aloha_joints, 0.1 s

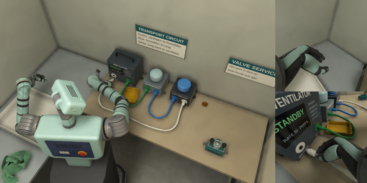R joints 60 10 -53 64 145 124 -46, 602 -83 57, 73 5 -68, -25 -91 -34, 5, tips 12 31 106, 20 47 104, 6 51 107. L joints 20 33 20 131 80 -122 121, 462 319 250, 44 -61 -66, -70 -69 17, 23, tips 13 -21 104, 20 -57 106, 5 -57 105. Torso joints 303. Base. Camera -617 -410 1569, 60 6 -80, 6 -100 -3
[0.346, 0.568, 0.350, 2.289, 1.393, -2.126, 2.120, 0.29, 0.013, -0.021, 0.104, 0.020, -0.057, 0.106, 0.005, -0.057, 0.105, 1.044, 0.179, -0.920, 1.117, 2.538, 2.167, -0.796, 0.07, 0.012, 0.031, 0.106, 0.020, 0.047, 0.104, 0.006, 0.051, 0.107, 0.303, 0.000, 0.000, 0.000]

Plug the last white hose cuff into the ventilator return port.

[0.346, 0.568, 0.350, 2.289, 1.393, -2.126, 2.121, 0.29, 0.013, -0.021, 0.104, 0.020, -0.057, 0.106, 0.005, -0.057, 0.105, 1.019, 0.179, -0.952, 1.140, 2.471, 2.131, -0.738, 0.00, 0.013, 0.044, 0.102, 0.020, 0.047, 0.104, 0.005, 0.041, 0.103, 0.303, 0.000, 0.000, 0.000]
